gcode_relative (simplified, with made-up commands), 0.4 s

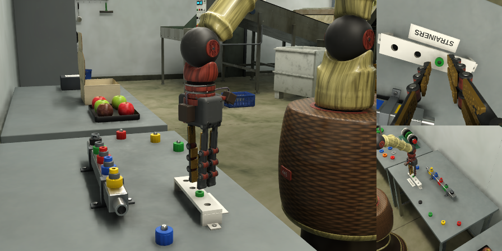R 519 215 901, -1 0 -100, -39 92 0, 32. Camera 788 1126 1242, -25 -94 -23, -97 26 0

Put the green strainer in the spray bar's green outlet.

G91 G1 X1.4 Y0.6 Z-21.3
